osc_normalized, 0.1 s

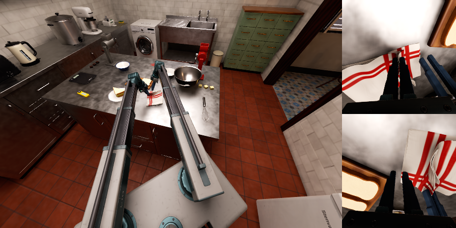R 853 -308 27, 17 29 -94, -93 35 -6, 14. L 794 -243 34, 19 -36 -91, 84 -42 34, 3. Camera 29 -39 708, 54 -31 -78, -49 -87 0

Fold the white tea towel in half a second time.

[0.000, 0.000, 0.000, 0.000, 0.000, 0.000, 0.65, 0.000, 0.000, 0.000, 0.000, 0.000, 0.000, 1.00]
